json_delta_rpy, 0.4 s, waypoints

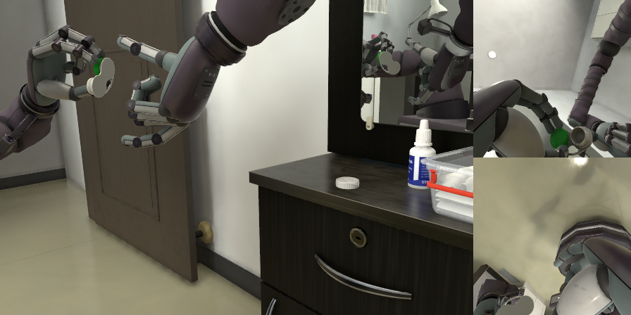R 506 -232 755, -12 99 -2, -8 -3 -100, 80, tips 15 -24 138, 15 108 140, 6 35 80, -9 32 70, -23 32 62. L 525 -151 786, 22 -98 1, 38 8 -92, 23, tips 15 -23 139, 24 -60 140, 6 -61 140, -9 -37 57, -23 -35 52. Camera 92 -680 789, 81 54 -21, 55 -84 -4

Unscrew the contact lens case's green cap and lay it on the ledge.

{"right": {"position": {"x": 2.0, "y": -27.5, "z": -30.6}, "rotation": {"roll": 0.8, "pitch": -4.8, "yaw": 0.0}, "grip": 0.50, "thumb": {"thumb_x": -0.2, "thumb_y": 16.2, "thumb_z": 2.1}, "index": {"index_x": 0.1, "index_y": -16.3, "index_z": 0.0}, "middle": {"middle_x": -0.2, "middle_y": 0.2, "middle_z": -0.3}, "ring": {"ring_x": 0.0, "ring_y": 0.0, "ring_z": 0.1}, "little": {"little_x": 0.0, "little_y": 0.0, "little_z": 0.1}}, "left": {"position": {"x": 3.5, "y": -5.1, "z": -7.8}, "rotation": {"roll": 9.3, "pitch": 4.8, "yaw": 2.9}, "grip": 0.07, "thumb": {"thumb_x": 0.4, "thumb_y": -12.2, "thumb_z": -3.0}, "index": {"index_x": -1.0, "index_y": 5.0, "index_z": -1.4}, "middle": {"middle_x": -0.2, "middle_y": 6.3, "middle_z": -2.4}, "ring": {"ring_x": 0.0, "ring_y": 0.0, "ring_z": -0.1}, "little": {"little_x": 0.2, "little_y": 0.5, "little_z": 0.4}}}
